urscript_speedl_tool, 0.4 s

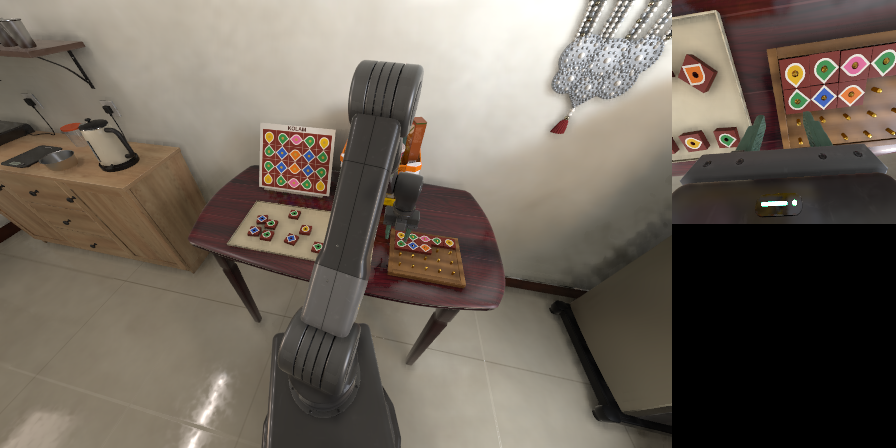R 218 654 579, 1 100 0, 97 -1 -26, 54. Base. Camera 733, 0 71 70, 100 0 0

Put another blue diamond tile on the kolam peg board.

speedl(in_tool([-0.043, -0.289, 0.000, 0.01, -0.01, 0.11]), a=5)
rq_move(130)
set_base([0.000, 0.000, 0.000])
